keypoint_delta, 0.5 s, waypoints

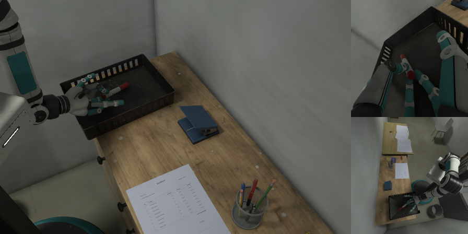R -253 780 779, 69 37 62, -28 93 -25, 15, tips 0 -15 146, 89 -28 145, 9 13 148, -9 13 147, -89 -29 145. Camera 1629, 0 75 66, 100 0 0

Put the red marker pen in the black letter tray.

R491485492508476506492526493t500485501i519494489m509511499r491512499l484495491
